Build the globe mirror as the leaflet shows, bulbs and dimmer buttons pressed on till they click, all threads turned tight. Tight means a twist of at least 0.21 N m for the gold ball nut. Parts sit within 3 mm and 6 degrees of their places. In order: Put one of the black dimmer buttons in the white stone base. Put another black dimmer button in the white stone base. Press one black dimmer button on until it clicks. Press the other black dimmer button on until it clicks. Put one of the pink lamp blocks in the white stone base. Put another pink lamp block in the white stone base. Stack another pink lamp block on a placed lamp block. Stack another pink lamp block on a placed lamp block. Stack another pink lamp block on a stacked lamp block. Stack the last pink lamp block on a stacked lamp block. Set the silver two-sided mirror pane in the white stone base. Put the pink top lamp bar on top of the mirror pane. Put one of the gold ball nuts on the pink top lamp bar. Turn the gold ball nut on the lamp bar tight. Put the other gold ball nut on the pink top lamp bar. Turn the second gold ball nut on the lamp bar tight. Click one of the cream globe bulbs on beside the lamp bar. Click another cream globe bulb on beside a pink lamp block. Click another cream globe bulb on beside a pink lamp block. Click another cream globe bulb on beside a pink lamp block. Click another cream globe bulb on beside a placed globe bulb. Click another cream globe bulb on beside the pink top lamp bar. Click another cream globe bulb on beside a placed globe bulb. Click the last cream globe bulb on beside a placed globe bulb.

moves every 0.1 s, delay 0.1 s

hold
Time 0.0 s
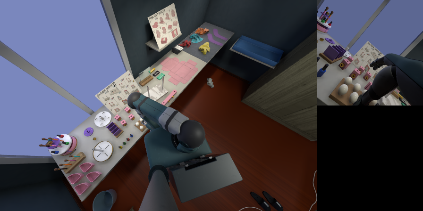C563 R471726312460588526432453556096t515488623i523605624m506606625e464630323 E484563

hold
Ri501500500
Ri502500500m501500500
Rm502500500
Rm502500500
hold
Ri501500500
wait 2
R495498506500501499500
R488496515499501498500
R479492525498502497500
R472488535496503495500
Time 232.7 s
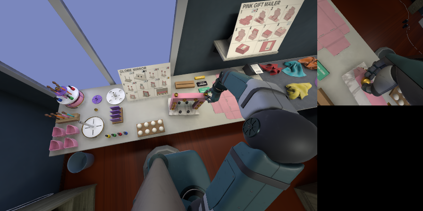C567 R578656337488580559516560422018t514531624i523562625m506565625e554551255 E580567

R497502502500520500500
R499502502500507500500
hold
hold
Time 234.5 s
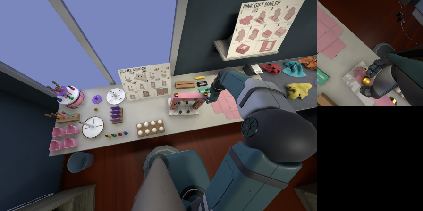C567 R578656337484580558521560422034t515523624i523571625m506573625e554551256 E580567

R506499505501444500500m500498500
R504500506501444500500m500498500
R503500507500444500500i500500501
R501500507500445500500i500500501m500499500
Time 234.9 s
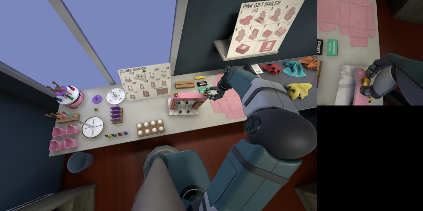C567 R579656338446580527571560464034t515523624i524572626m506572625e558555257 E580567

R500500508500445500500i500499500
R498500507500444500500
R497500507501444500500i500500499
R496500506501444500500
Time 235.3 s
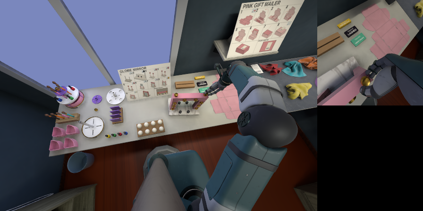C567 R579656339444580477574561529033t515523624i524571626m506571625e560562262 E580567

R494500505500444500500
R493500503500444500500
R493500502500445500500
R492499500500445500500
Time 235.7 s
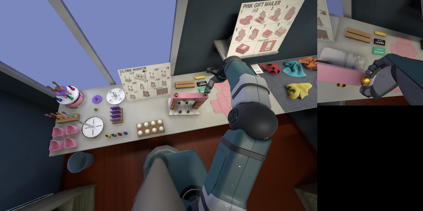C567 R578656340480580443527560575033t515523624i524571625m506571625e558568267 E580567

R492500498500444500500
R493500497500444500500
R494500496500444500500
R495499494500445500500
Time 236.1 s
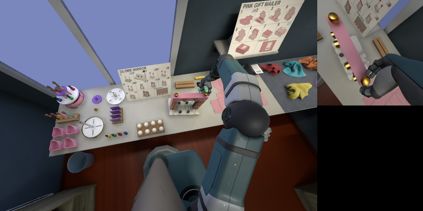C567 R577656340529580447462560570033t515523624i524571625m506571625e554568268 E580567

R496499493500445500500
R497499493500444500500
R498500493499444500500
R500500492499445500500
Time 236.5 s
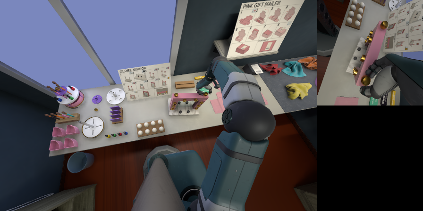C567 R576656339559580487422560518033t515523624i524571625m506571625e551561265 E580567

R502500492500445500500
R504500493500444500500
R505501494500446500500
R505502496500454500500
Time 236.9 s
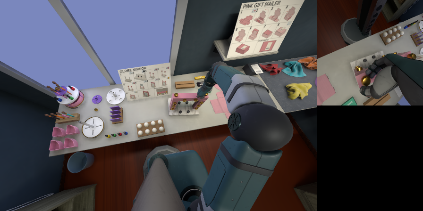C567 R577656337549580535435560454033t515523624i524571625m506571625e550554260 E580567

R504502497499464500500
R502501498499480500500
hold
R500501500500499500500m500502500
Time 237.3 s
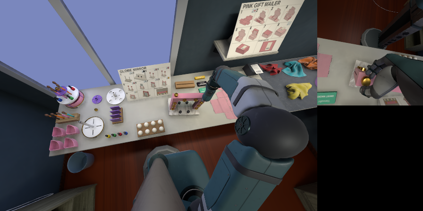C567 R577656337524580555468560426032t515523624i524570625m506570625e551552257 E580567

hold
hold
Rt500505500i500497501m500497501
hold
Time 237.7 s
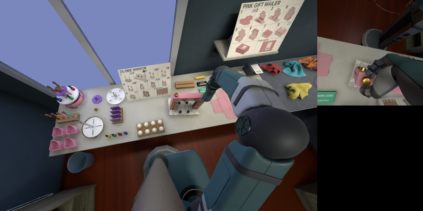C567 R577656337524580555469560426032t515523624i524569625m506570625e551552257 E580567

Rt500505500i500496500m500496500
Rt500505500i500494500m500495500
Rt500504500i500494500m500499500
Rt500499500i500494500
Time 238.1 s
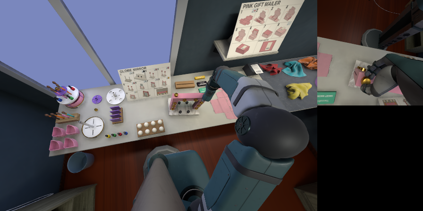C567 R577656337524580555468560426022t515528625i524564626m506566626e551552257 E580567

Rt500504499i500498499m500497499
Rt500508498i499497498m500496498
R500500501501502500500
R499500502501514500500i499496499m500495499
R498501504500529500500
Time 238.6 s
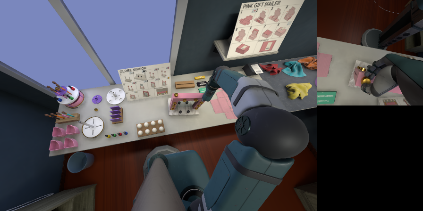C567 R577656337524580555467560427020t515529624i524563625m506566625e551552257 E580567

R496501506500542500500
R496502507500551500500m500494498
R498502508500555500500
R499502509500557500500
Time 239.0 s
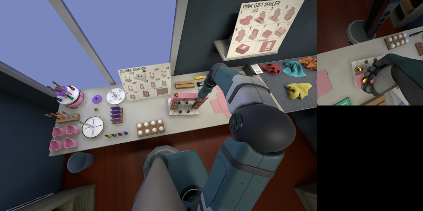C567 R576656337551580532433560457018t515531624i524563625m506566626e550555260 E580567

R501502510501557500500
R503502509501556500500
R505502508500556500500
R506502507500557500500
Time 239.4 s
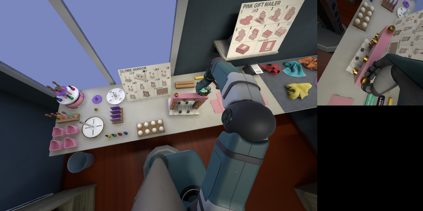C567 R576656339556580477426560530018t515531624i524563626m506565625e552564267 E580567

R508502505501557500500
R509502504500556500500
R509502502500556500500
R509502500500556500500
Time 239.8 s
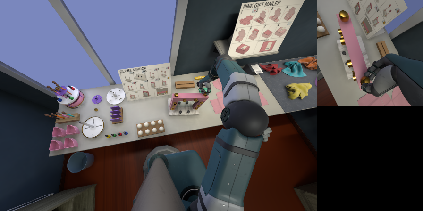C567 R577656340526580445466560572018t515530624i524562625m506564625e555569268 E580567

R509501498500556500500
R509501497500557500500
R508502495500557500500
R507501494500556500500
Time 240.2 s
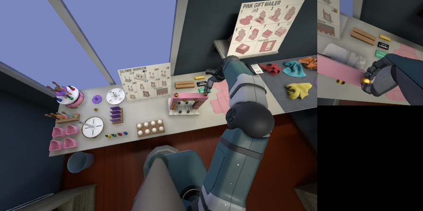C567 R579656340470580447539560569017t515530624i524562625m506564625e559567266 E580567

R505501492500556500500t502506499m500498500
R503502492500556500500
R501502492500556500500
R499502492500555500500
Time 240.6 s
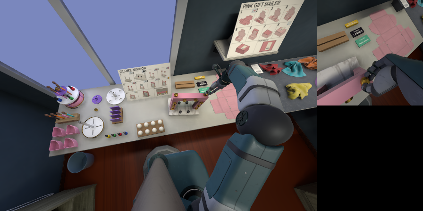C567 R580657339443580481576560525017t515530624i524562625m506563625e560562262 E580567

R498502492500555500500
R496502493500556500500
R494502494500556500500
R493502495499556500500
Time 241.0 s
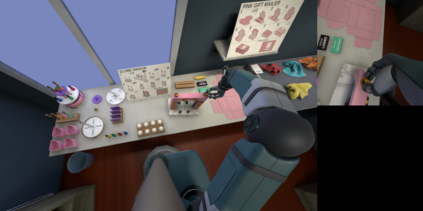C567 R580657338452580536564560453016t514531624i523561625m506564625e557553257 E580567

R492502497499556501500
R491502499500554500500t504505499m500497499
R492502501500546500500
R494502503499535500500
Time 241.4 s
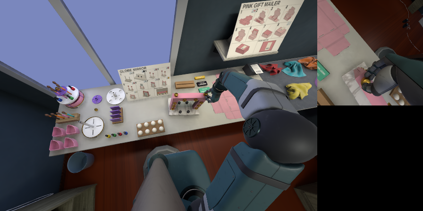C567 R578656337493579560510561421016t515532624i523561625m507564625e553551256 E580567

R497502503499520500500
R499502503500507500500
hold
hold
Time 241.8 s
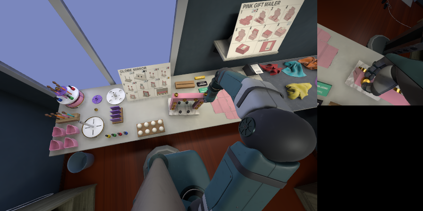C567 R578656336509580560489560421016t516532624i523561625m507564625e552551256 E580567

Rt502503499
Rt501501500i500499500m500499500
Rt500499500i500501500m500501500
Rt500497500i500503500m500504500
Rt500495500i500505500m500506500
Rt500489500i500510500m500509500
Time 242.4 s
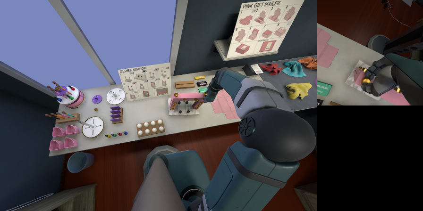C567 R578657337509580560489560421020t515530624i524564625m507567625e552551256 E580567

Rt500489500i500509500m500507500
Rt500494500i500506500m500507501
Rt500499500i500505500m500507501
Ri501505501
R500502499500497500500i501506501m500507502
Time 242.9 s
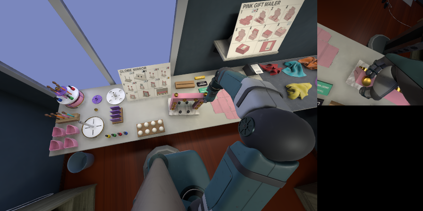C567 R578656337509580560489560421035t515520624i523570625m506570624e552551256 E580567

R501500499500486500500m500507502
R504498500499473500500i501506501m500507502
R506497501499460500500
R507497502500451500500
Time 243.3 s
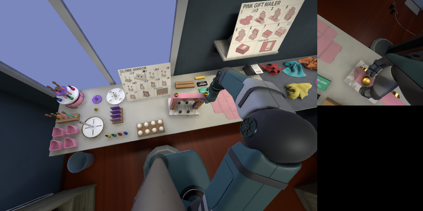C567 R578655337492580559511560421039t515521624i524574626m506577626e554551255 E580567

R507498503501448500500m500497500
R505499504500447500500i500498500m500495500
R504499505500447500500i499497499m500495499
R504499506501448499500
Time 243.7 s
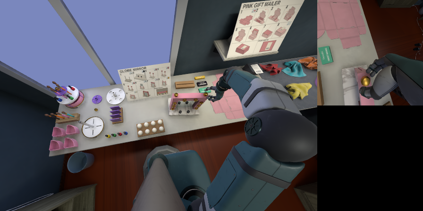C567 R579655337455580540559560446039t515521624i524576626m506575626e556553256 E580567

R502500506506448496500i500498500
R499500504511449493500
R497499502513451489500
R496498502514452486500
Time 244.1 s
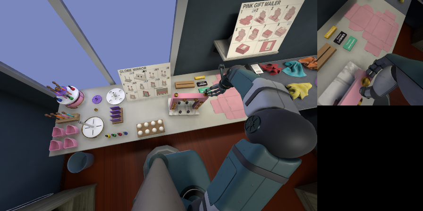C567 R579655338443582504582557509037t515521624i524573625m506573625e558554257 E580567

R496499502513452483500
R495499501512453480500
R493499500511454478500
R493500499510455475500
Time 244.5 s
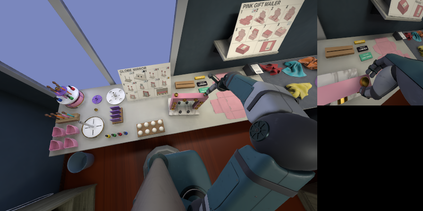C567 R578655339474596487556526578036t515521624i524572625m506573625e554547251 E580567

R493501499509457472500
R493501498509458470500
R493504497508460468500
R494508496508463466500
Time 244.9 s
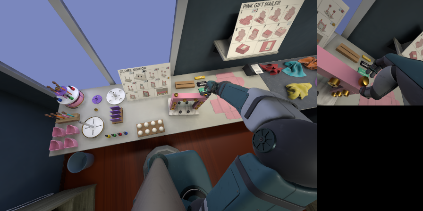C567 R578655338516599497508502600036t515521624i524572625m506573625e551544248 E580567

R495509497506470469500
R497507498505478475500
R499504499503488486500
hold
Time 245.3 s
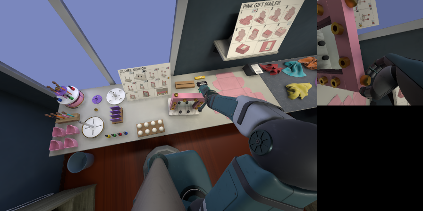C567 R577658338555580525460499592036t515521624i524572625m506573625e549544249 E580567

hold
hold
Rt500504500i500494500m500496500
hold
Ri500494500m500496500
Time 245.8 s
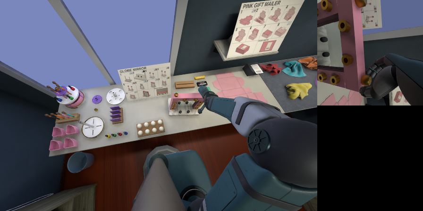C567 R577658338556579525459500591032t515523624i524569626m506570625e549544249 E580567

Rt500503500i500499499m500496500
Rt500503500m500496500
Rt500503500m500496500
Rt500504500i499500500m500496500
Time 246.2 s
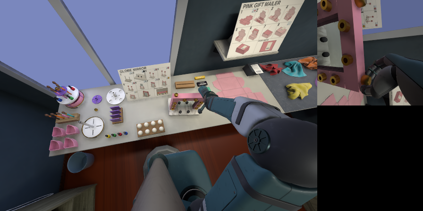C567 R577658338556579525459499591027t515526624i524569625m506566625e549544249 E580567

Rt500499500m500498500
Rt500507498i499496499m500497498
Rt501517495i499492498m500492496
Rt502524492i499488497m500489495
hold
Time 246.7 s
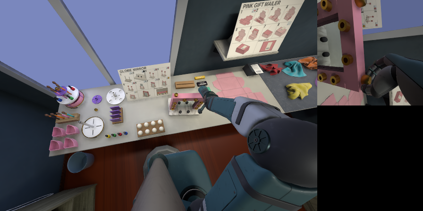C567 R577658338556579525459500591023t515528624i523569625m506564624e549544249 E580567

R499499500498502503500i499488497
R500498500496507510500
R501498501494514517500m499490496
R502497502494520522500t503522493
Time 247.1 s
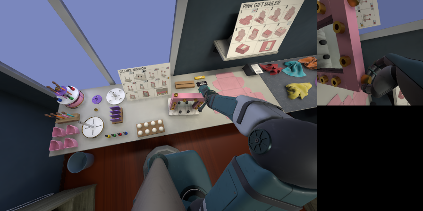C567 R577658338549585518467500594021t515529624i524568625m507563624e549544248 E580567

R502497502496525524500
R503497502498527523500
R503498502500528522500
R503498501502529521500
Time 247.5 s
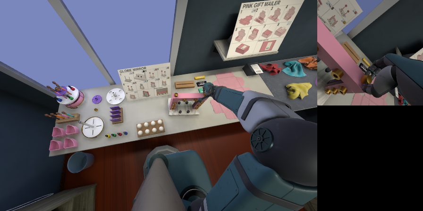C567 R578658338520598499503500600019t514530624i524565625m506562624e551544249 E580567

R503498500505529520500
R503498499507530520500t506522493i499492498
R503499499510530519500
R502500498512529518500
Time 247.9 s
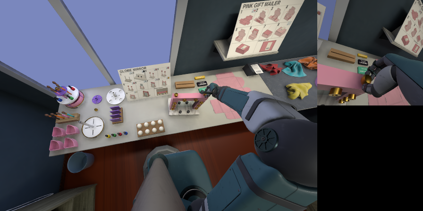C567 R578658338487599508550500586018t513530624i524565625m506562623e553544248 E580567

R502500498514528518500
R501501497517527518500
R501501497518523515500
R501501498517518512500
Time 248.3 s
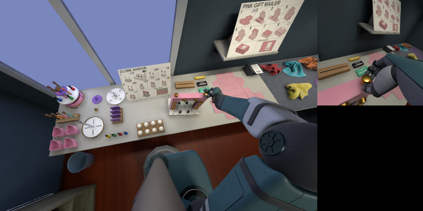C567 R578658337472590534577500564018t513530624i524566625m506562624e553544247 E580567

R500501500512512509500
Rt507521492m500492497
R500500502502501501500
Rt509521492i498490496
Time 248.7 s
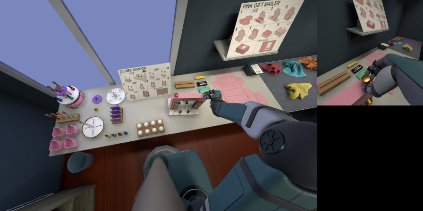C567 R578658337469582549585500553018t513530623i524566625m506562624e554544248 E580567

hold
Rt504511497i499495499m500496499
Rt499500500i500500501m499500500
Rt500498500i500502500m500502500
Rt500496500i500504500m500505500
Rt502493500i500507500m501509501
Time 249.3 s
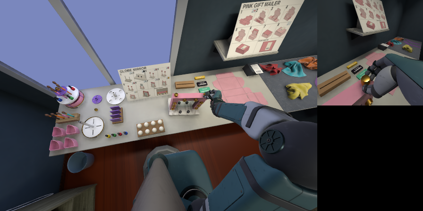C567 R578658337470581550585500552021t512528623i524567625m506562624e554544248 E580567

Rt503493500i500504500m500510501
Rt503495501i500502500m500509502
Rt501499501m500507502
R500499501496496497500m500502501
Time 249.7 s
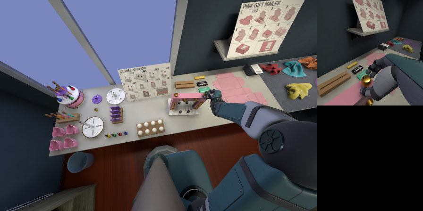C567 R578658337469581550585500552038t515520624i524572625m506574625e554544248 E580567

R499498503488489492500t500501500m500498500
R498497505482479486500
R497497506479470480500
R497498505480464476500m500499500
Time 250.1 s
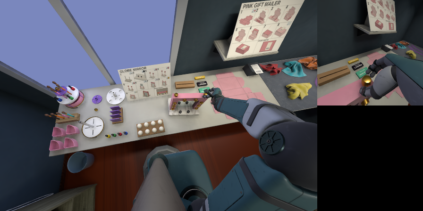C567 R578658338475593526571499571036t515521624i524572625m506573626e553544248 E580567

R496499504483462475500
R495499502488461474500
R495500501493460472500
R494500499497461470500
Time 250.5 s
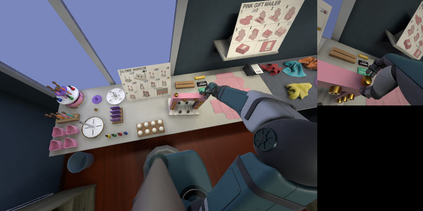C567 R578658338503600499527500596036t515521624i524572625m506573626e552545249 E580567

R494501498501463469500
R495502497504468470500
R496503496506475474500
R497502497506484482500
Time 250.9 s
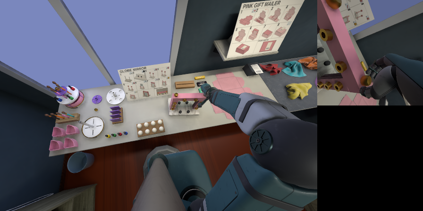C567 R577658338545588513472499596036t515521624i524572625m506573626e549544248 E580567

R499501499503493492500
hold
hold
hold
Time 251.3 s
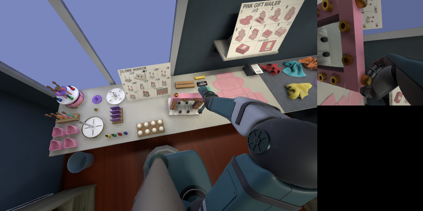C567 R577658338556579525459500591036t515521624i524572625m506573626e549544249 E580567

R500500499500500500500t500504500i500495500m500494500
hold
Rt500504500i500495500m500494500
Rt500504500i499500500m500494500
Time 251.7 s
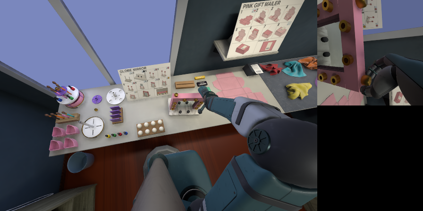C567 R577658338556579525459500591029t515525624i524569626m506567626e549544249 E580567

Rt500504500i500501500m500494500
Rt500504500m500497500
Rt500504499i500496499m500496498
Rt501514496i499490498m500491496
Rt503524491i498486496m499487493
Rt503527490i498485495m499486493
R500499500499503504500i498484495m499486494
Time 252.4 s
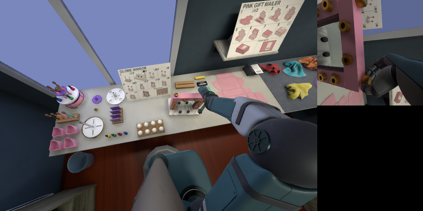C567 R577658338556579525459500591022t515529624i523569625m506563625e549544249 E580567

R501498501496508510500
R502498501495514516500
R503497502494520521500
R504497502495525524500
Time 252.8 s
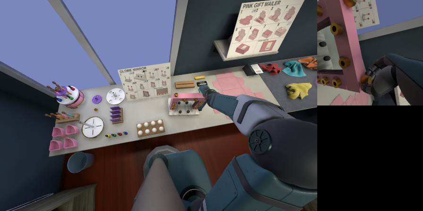C567 R577658338544589513474499596020t514529624i523567625m506563625e550544248 E580567

R504498502498527524500t504526490i499489497m499486494
R503498501501528522500
R504498500503528521500
R504498500505529520500
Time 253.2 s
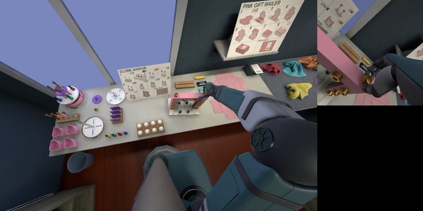C567 R577658338512599498514500599018t512530623i524564625m505562625e552545249 E580567

R504499499507529519500t507525490
R503499498509529519500
R503500497512529518500t509525490i498488496m501488495
R503500497513525516500
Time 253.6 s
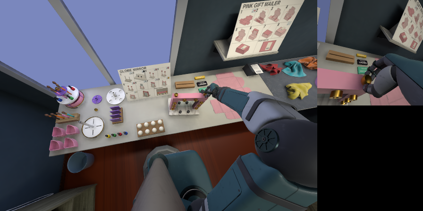C567 R578658338487599507551500586017t511531623i524565625m505561624e553544248 E580567

R502500498512520513500
R501500499509513509500t511524491
R500500500505506504500
hold
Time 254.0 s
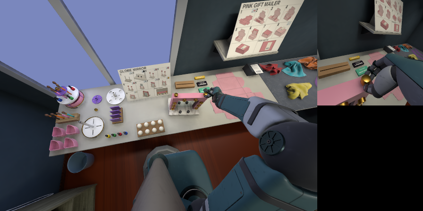C567 R578658337473592530575501566016t510532623i524565625m507562625e553544247 E580567

hold
Rt510518494i498490497m499490496
R499499502t503506499i499497499m500497499
Rt500499500i500501500m500501500
Rt500497500i500503500m500504500
Rt501495500i500505500m500506500
Rt504492501i500507500m500510500
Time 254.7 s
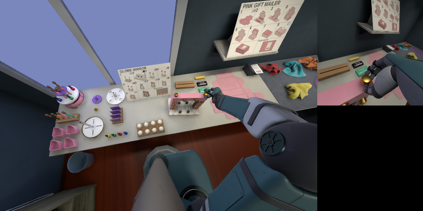C567 R578658337473591530575501566020t509529623i524567625m507563625e554544247 E580567

Rt506492501i500504500
Rt504495501m500504500
R500500500499498499500t502499501
R499499502494491494500i499500500
